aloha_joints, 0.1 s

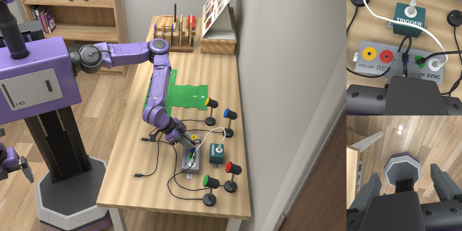R joints 136 22 52 87 105 95 -163, 521 -107 248, 0 0 -100, 0 -100 0, 94. L joints 52 87 115 117 -109 -99 128, 478 513 72, 33 58 -74, 87 -50 0, 10. Torso joints 693. Base. Camera 1169 121 1013, -65 30 -70, 42 91 0
[0.913, 1.517, 2.002, 2.046, -1.910, -1.736, 2.236, 0.11, 2.381, 0.381, 0.902, 1.520, 1.836, 1.663, -2.838, 1.00, 0.693, 0.000, 0.000, 0.000]

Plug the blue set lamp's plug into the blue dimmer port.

[0.906, 1.512, 1.992, 2.039, -1.927, -1.718, 2.238, 0.00, 2.381, 0.381, 0.902, 1.520, 1.836, 1.663, -2.838, 1.00, 0.693, 0.000, 0.000, 0.000]
